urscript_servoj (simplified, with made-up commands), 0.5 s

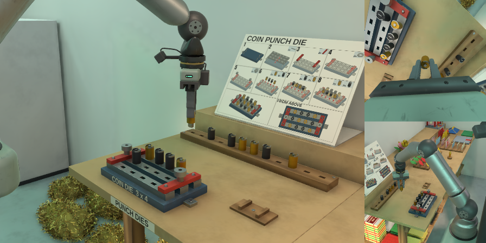R joints 5 36 -24 94 17 54 17, 549 -211 147, 1 0 -100, 80 60 1, 22. Torso joints 474. Base. Camera -116 -861 405, 67 69 -29, 72 -69 1
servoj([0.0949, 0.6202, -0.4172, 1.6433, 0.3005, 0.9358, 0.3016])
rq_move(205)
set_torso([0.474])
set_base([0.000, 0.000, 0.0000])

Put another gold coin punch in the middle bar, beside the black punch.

servoj([0.1327, 0.4227, -0.4487, 2.0159, 0.2628, 0.7573, 0.1840])
rq_move(255)
